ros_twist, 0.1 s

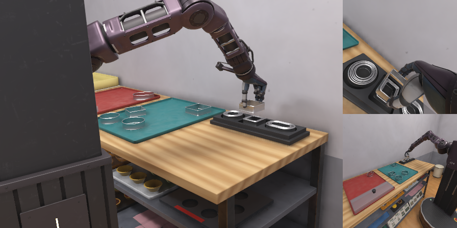R 37 -725 98, 1 0 -100, 17 -99 0, 62, tips 13 3 105, 20 77 105, 5 77 105, -8 35 47, -18 35 43. Base. Camera -842 104 428, 83 -48 -29, -51 -86 -5

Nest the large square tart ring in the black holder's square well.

twist: {linear: {x: -0.005, y: -0.002, z: -0.004}, angular: {x: 0.00, y: 0.00, z: 0.00}}
gripper: {position: 0.047}
thumb: {thumb_x: 0.000, thumb_y: 0.000, thumb_z: 0.000}
index: {index_x: 0.000, index_y: 0.000, index_z: 0.000}
middle: {middle_x: 0.000, middle_y: 0.000, middle_z: 0.000}
ring: {ring_x: 0.000, ring_y: 0.000, ring_z: 0.000}
little: {little_x: 0.000, little_y: 0.000, little_z: 0.000}
cmd_vel: {linear: {x: 0.000, y: 0.000}, angular: {z: 0.00}}
